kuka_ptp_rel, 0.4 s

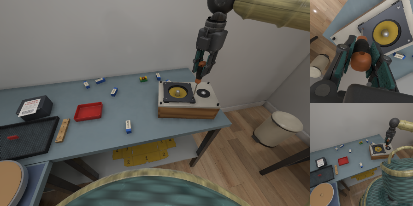R joints 123 49 81 115 -63 -96 -67, 603 -167 298, -1 0 -100, 73 69 -1, 31. Torso joints 519. Base. Head 3 46. Camera 131 4 568, 69 4 -72, 6 -100 0

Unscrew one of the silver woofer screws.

PTP_REL {A1 5.03, A2 -0.72, A3 -6.15, A4 0.00, A5 2.05, A6 3.28, A7 43.55}
GRIP(21.2)
